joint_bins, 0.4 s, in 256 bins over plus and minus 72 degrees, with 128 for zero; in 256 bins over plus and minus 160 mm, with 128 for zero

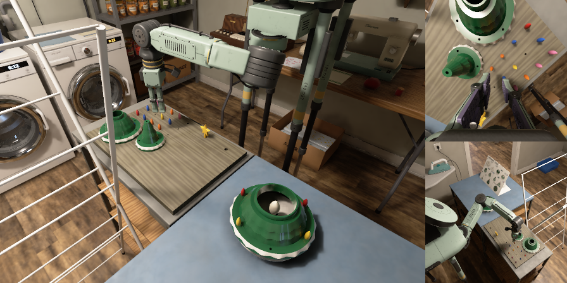R joints -32 107 79 114 -111 -93 -31, 601 -199 120, 0 1 -100, -80 -60 0, 24. Torso joints 605. Base. Camera 1077 446 591, -59 -49 -63, -64 77 1

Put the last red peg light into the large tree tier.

156 126 138 110 134 131 132 51 129 128 128 128
